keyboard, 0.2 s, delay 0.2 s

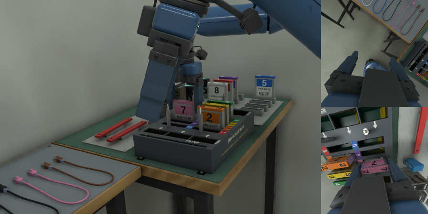R 51 261 857, 1 100 0, -84 0 54, 76. L -14 115 422, -34 94 5, 16 0 99, 94. Base. Camera 352, -2 29 96, 100 7 0

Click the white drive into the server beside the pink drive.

R> r10 w1
